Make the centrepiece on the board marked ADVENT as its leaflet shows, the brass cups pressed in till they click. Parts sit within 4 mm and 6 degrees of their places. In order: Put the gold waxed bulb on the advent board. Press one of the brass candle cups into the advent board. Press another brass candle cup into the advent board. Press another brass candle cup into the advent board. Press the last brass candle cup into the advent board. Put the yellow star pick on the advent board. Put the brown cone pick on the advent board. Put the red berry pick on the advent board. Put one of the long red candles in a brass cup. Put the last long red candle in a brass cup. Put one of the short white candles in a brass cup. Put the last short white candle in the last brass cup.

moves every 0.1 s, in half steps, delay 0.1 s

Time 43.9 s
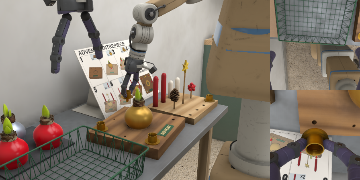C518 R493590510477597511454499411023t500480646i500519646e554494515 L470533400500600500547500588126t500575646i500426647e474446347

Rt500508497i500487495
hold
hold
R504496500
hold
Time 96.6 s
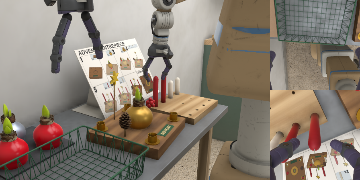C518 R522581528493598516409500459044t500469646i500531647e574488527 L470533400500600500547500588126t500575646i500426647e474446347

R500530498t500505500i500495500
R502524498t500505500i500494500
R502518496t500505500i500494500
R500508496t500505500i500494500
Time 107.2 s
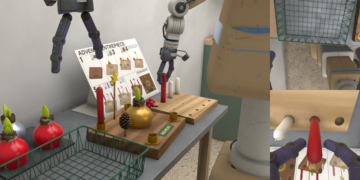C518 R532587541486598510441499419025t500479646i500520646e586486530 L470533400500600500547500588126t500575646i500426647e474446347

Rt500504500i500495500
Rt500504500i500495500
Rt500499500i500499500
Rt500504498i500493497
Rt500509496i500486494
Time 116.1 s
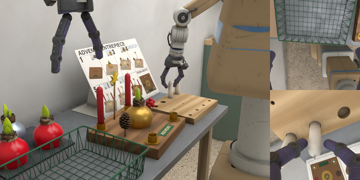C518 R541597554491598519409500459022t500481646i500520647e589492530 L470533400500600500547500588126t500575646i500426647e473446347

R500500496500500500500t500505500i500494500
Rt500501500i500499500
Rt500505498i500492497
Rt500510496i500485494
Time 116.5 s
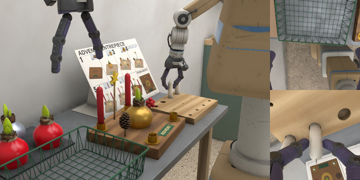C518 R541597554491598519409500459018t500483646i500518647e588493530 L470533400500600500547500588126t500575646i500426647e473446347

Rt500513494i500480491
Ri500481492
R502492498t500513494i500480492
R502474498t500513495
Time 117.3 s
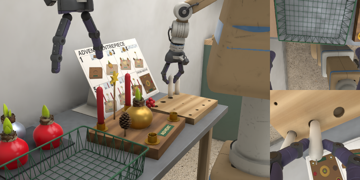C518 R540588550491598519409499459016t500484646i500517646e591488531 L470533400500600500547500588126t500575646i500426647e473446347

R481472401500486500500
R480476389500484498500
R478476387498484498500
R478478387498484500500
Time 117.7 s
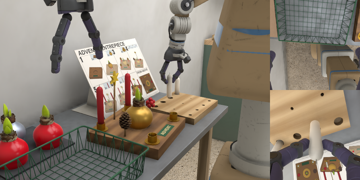C518 R536583529489598518413500450016t500484646i500517646e587486530 L470533400500600500547500588126t500575646i500426647e474447347

R479480385498484500500
R479480385500480500500e426490480
R478480389500478498500
R476480387500472498500
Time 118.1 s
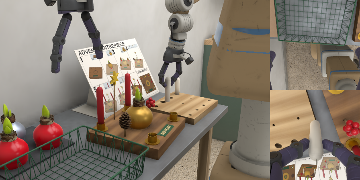C518 R531580505486598517421500438016t500484646i500517646e573484526 L470533400500600500547500588126t500575646i500426647e474446347

R474484386498468500500
R472488388498468500500e413496450
R470492390500472500500e403482431
R468494388500476500500e402484419
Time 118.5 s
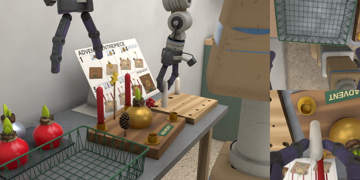C518 R525578482483598513437500423016t500484646i500517646e554482515 L470533400500600500547500588126t500575646i500426647e474446348

R468494390500480500500e419492417
R468496390498482500500e424490407
R467496394498484500500e438484409
R471498402498484500500e449492412
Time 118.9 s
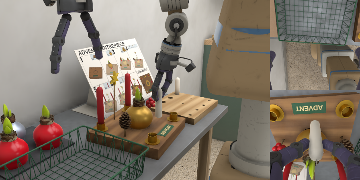C518 R518577459482598511447500415016t500484646i500517646e537480495 L470533399500600500547500588126t500575646i500426647e474446347

R477500419500484500500e465506432
R484504442e479508453
R492506465e487510470
R498502486
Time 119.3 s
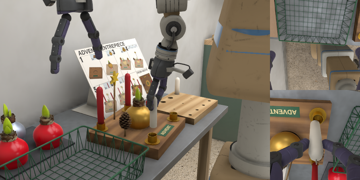C518 R514578446482598510453500411016t500484646i500517646e531481483 L470534399500600500547500588126t500575646i500426647e474446348

hold
hold
hold
hold
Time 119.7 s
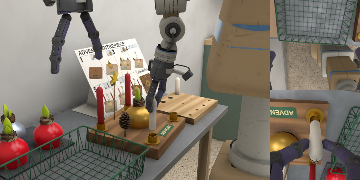C518 R514579446482598509454500411016t500484646i500517646e531481482 L470534399500600500547500588126t500575646i500426647e473446348

hold
R504498502
R506500505
hold
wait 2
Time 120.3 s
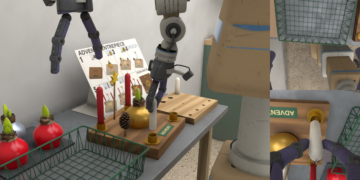C518 R514579446482598509454500411016t500484646i500517646e531481483 L470533399500600500547500588126t500575646i500426647e473446348

R502504498
R502510498
R502514498
R502516498
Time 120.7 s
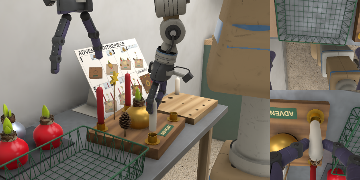C518 R514581446482598510453500412016t500484646i500517646e531483483 L470533399500600500547500588126t500575646i500426647e473446348

R502518500
R502520500
R502520500
R504520500
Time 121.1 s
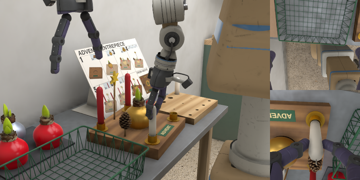C518 R514586446482598510453500411016t500484646i500517646e531487482 L470533399500600500547500588126t500575646i500426647e473446348

R504520500
R502516500
R502508500
hold
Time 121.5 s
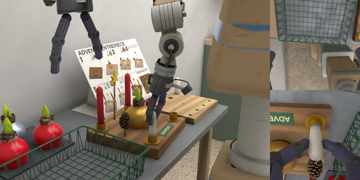C518 R514589446482598510453500411016t500484646i500517646e531489482 L470533399500600500547500588126t500575646i500426647e473446348

hold
R504500498t500507498i500490497
Rt500501500i500499500
R502500500t500498500i500502500
Rt500496500i500504500
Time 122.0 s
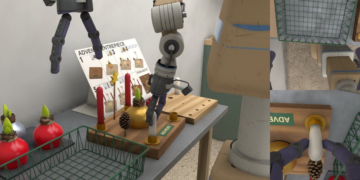C518 R514589446482598510454500411018t500483646i500518647e531490482 L470533399500600500547500588126t500575646i500426647e473446348

Rt500489500i500510500
R504492500t500488500i500511500
R504472498i500507500
R502448500t500497500
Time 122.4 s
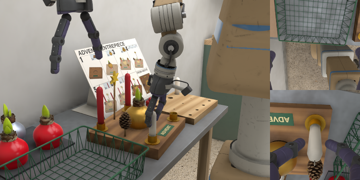C518 R514589446482598510454500411039t500472646i500528647e531488482 L470534399500600500547500588126t500575646i500426647e473446348

R502426504500502500500
R500416514500504500500e508430517
R508432541500506500500
R519456566500506500500
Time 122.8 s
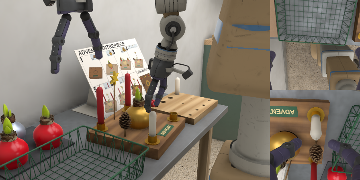C518 R514574448481598510452499412041t500471646i500529647e533476487 L470534399500600500547500588126t500575646i500426647e473446348

R528476592500506498500
R534488606500504498500
R538492611500504500500
R538494609
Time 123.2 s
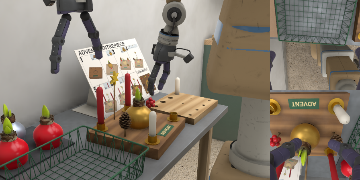C518 R519570468482598510449499414041t500471646i500529647e546473506 L470533399500600500547500588126t500575646i500426647e473446347

R540498609502504500500e593494585
R538500609
R538502609
R538504609500504498500
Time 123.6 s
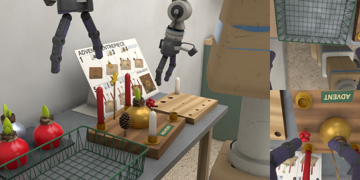C518 R527570491482598510447499415041t500471646i500529647e567473523 L470533400500600500547500588126t500575646i500426647e473446347

R538504609
R537506605
R537508605502502500500
R536510607
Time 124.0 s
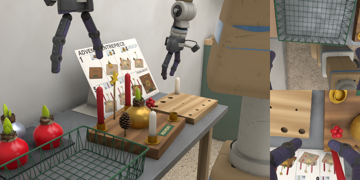C518 R534572514483598510446499416041t500471646i500529647e589477530 L470533400500600500547500588126t500575646i500426647e473446347

R536512607502504500500
R537516605
R535518604502502500500
R533520604502502500500
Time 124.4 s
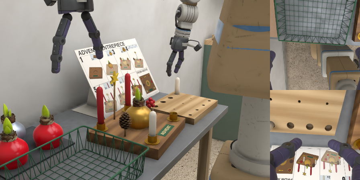C518 R542575537483598510444499417041t500471646i500529647e602481532 L470533400500600500547500588126t500575646i500426647e473446347

R535524604502504500500
R533530600502504500500
R530534590
R524534575502502500500
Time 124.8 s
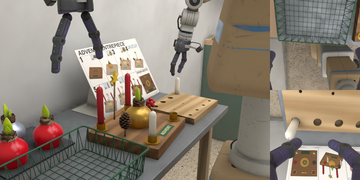C518 R548582559483598510442499418041t500471646i500529647e602484532 L470533400500600500547500588126t500575646i500426647e473446347

R515530548
R508524521
R504512504
hold
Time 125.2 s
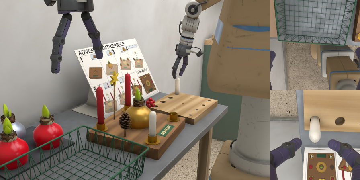C518 R551588568483598511442499419041t500471646i500529647e599488532 L470533400500600500547500588126t500575646i500426647e473446347

hold
hold
hold
R498496496
R499496492
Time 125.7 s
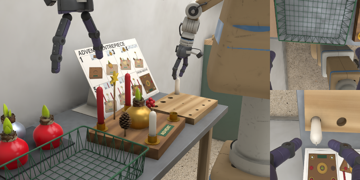C518 R551588568483598511442499419041t500471646i500529647e599488532 L470533400500600500547500588126t500575646i500426647e473446347

R499496492
hold
hold
hold
R500508496t500505500i500495500
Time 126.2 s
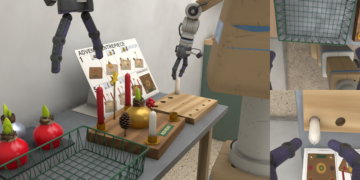C518 R551588568483598511442499419041t500471646i500529647e599488531 L470533400500600500547500588126t500575646i500426647e473446347

R502520496502502500500
R502528496t500505500i500495500
R500528498t500505500i500495500
R500524498t500505500i500495500
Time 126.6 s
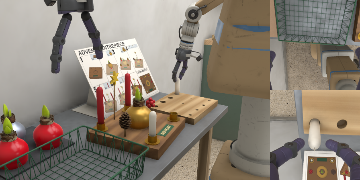C518 R551592567483598512441500419032t500475646i500525647e598490531 L470533400500600500547500588126t500575646i500426647e473446347

R502516496t500505500i500495500
R502508496t500505500i500495500
Rt500505500i500495500
Rt500503500i500495500
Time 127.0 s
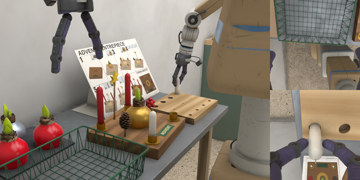C518 R551597568483598512441500419020t500482646i500519647e596492531 L470533400500600500547500588126t500575646i500426647e473446347

Rt500504498i500493497
Rt500509496i500486494
Rt500514494i500481491
Ri500482492
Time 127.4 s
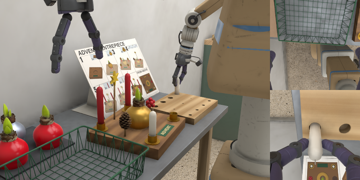C518 R551597568483598512441500419017t500483646i500517646e596492531 L470533400500600500547500588126t500575646i500426647e473446347

R500492496i500482493
R500474496
R501456494
R498450480
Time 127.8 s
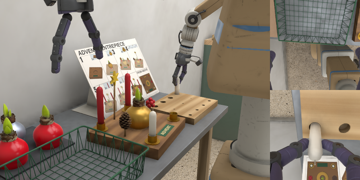C518 R551594567483598512441500419016t500484646i500517646e598490531 L470533400500600500547500588126t500575646i500426647e473446347

R494454461500498500500
R487462434
R484470412500496500500
R481474399498494500500
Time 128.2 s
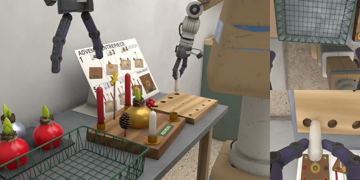C518 R549586558483598513442500419016t500484646i500517646e604486531 L470533400500600500547500588126t500575646i500426647e473446347

R482476393498494500500
R480478393498492500500e486488502
R481480395498490500500
R480482393498490500500
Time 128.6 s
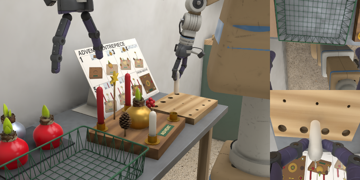C518 R545582536482598511446500416016t500484646i500517646e603484532 L470533400500600500547500588126t500575646i500426647e473446347

R482486393500492500500
R482488391500494500500
R482488393498496500500
R480488393498496500500
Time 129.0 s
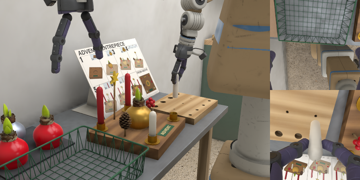C518 R541579515481598511450500413016t500484646i500517646e592484531 L470533400500600500547500588126t500575646i500426647e473446348

R480488393498496500500e401494481
R484492404500496500500
R487494418
R492500443498498498500
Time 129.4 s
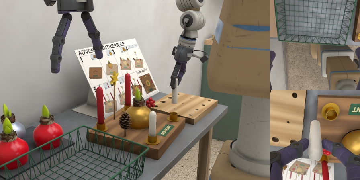C518 R537578494481598510453500412016t500484646i500517646e572484526 L470533400500600500547500588126t500575646i500426647e473446348

R496502465
R498502482
hold
hold
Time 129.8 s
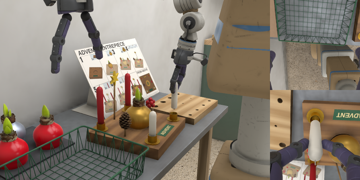C518 R536579488482598509454500411016t500484646i500517646e567485524 L470533400500600500547500588126t500575646i500426647e473446348

hold
hold
R502496498
R502498500
R502498500
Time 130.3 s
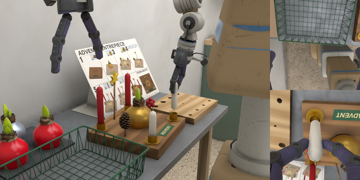C518 R536579488482598509454500411016t500484646i500517646e568485524 L470533400500600500547500588126t500575646i500426647e473446348

hold
hold
R502504498
R502510498
R502514498
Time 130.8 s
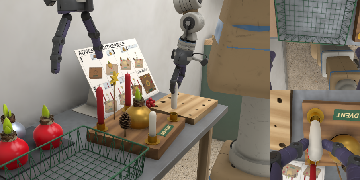C518 R536580488482598509453499411016t500484646i500517646e568486524 L470533400500600500547500588126t500575646i500426647e473446348

R502516498
R502518498
R502518498
R502518498
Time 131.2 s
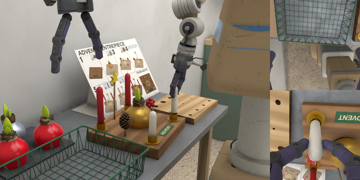C518 R536584488482598509454500411016t500484646i500517646e568489524 L470533400500600500547500588126t500575646i500426647e473446348

R500520498
R500520498
R502516498
R502508498
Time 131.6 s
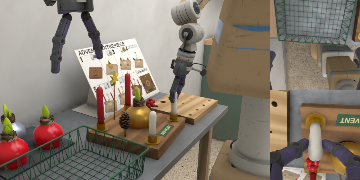C518 R536589488482598509454500411016t500484646i500517646e568493524 L470533400500600500547500588126t500575646i500426647e473446348

hold
hold
R502498498t500510496i500486495
R500500498t500503499i500495499
Rt500499500i500501500
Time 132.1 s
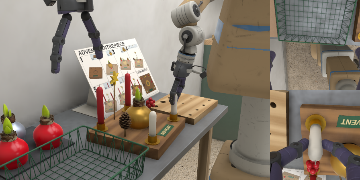C518 R536590488482598509454499411017t500483646i500517646e569493524 L470533400500600500547500588126t500575646i500426647e473446348

Rt500497500i500503500
R502498498t500495500i500505500
R502492498t500483500i500516500
R502472498t500486500i500514500
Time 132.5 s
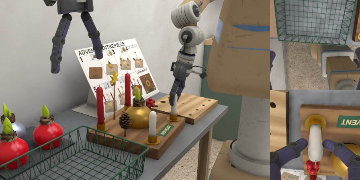C518 R536589488482598509454500411032t500475646i500524647e569493524 L470533400500600500547500588126t500575646i500426647e473446348

R502448496i500509500e494458501
R504428498
R510422503
R528434523
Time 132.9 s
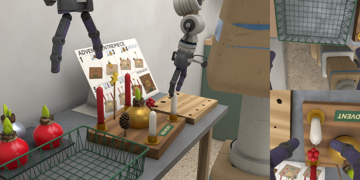C518 R537577489481598509454499411049t500466646i500533647e569483525 L470533400500600500547500588126t500575646i500426647e473446348

R549448546
R567458564
R575462571
R573466568
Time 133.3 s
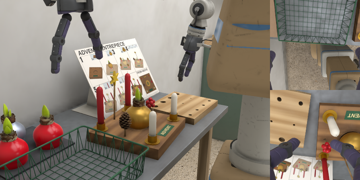C518 R549567501481598509454499411049t500466646i500533647e594478531 L470533400500600500547500588126t500575646i500426647e473446348

R560470557
R542476539
R526482523
R511488509
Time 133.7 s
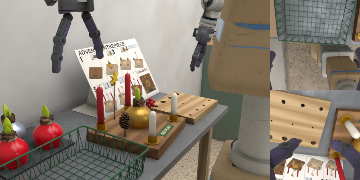C518 R559562511481598509454499411049t500466646i500533647e615480530 L470533400500600500547500588126t500575646i500426647e473446348

hold
hold
hold
hold
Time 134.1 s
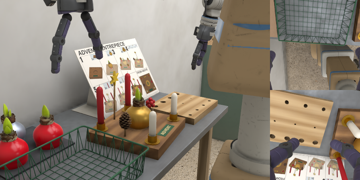C518 R559562511482598509454499411049t500466646i500533647e615480530 L470533400500600500547500588126t500575646i500426647e473446348

hold
hold
hold
hold
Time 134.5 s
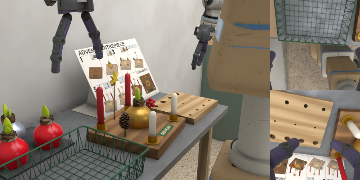C518 R559562511482598509454499411049t500466646i500533647e615480530 L470533400500600500547500588126t500575646i500426647e473446348

hold
hold
hold
hold
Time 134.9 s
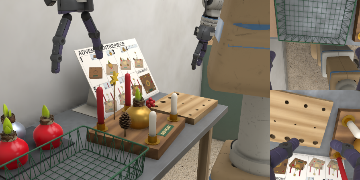C518 R559562511482598509454499411049t500466646i500533647e615480530 L470533400500600500547500588126t500575646i500426647e473446348

done
